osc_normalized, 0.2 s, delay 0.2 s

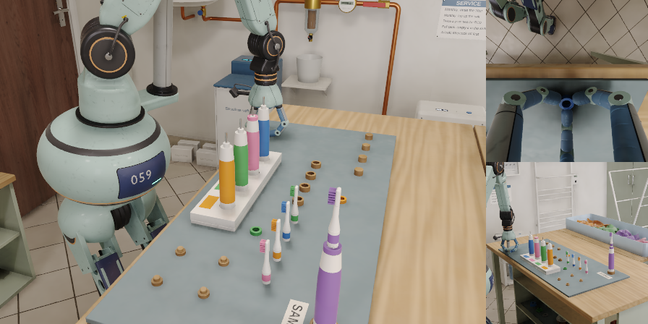R 188 327 10, 0 0 -100, 17 99 0, 20, tips 0 -18 133, 15 9 133, -15 9 133. Base. Camera 895 -604 486, -58 69 -43, 76 64 0

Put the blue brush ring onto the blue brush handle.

[0.029, -0.112, 0.163, 0.000, 0.000, 0.000, 0.98, 0.000, 0.073, -0.047, -0.087, -0.053, -0.077, 0.086, -0.053, -0.077, 0.000, 0.000, 0.000]
